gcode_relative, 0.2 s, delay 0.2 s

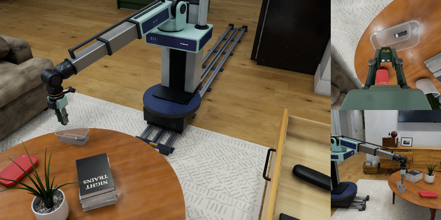R 822 -225 528, 1 0 -100, 4 100 0, 25. Camera 1545 657 1333, -74 -34 -59, -42 91 1

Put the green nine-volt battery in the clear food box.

G91 G1 X-0.9 Y-0.6 Z-18.3 A0.0 B0.0 C0.0 S0.0
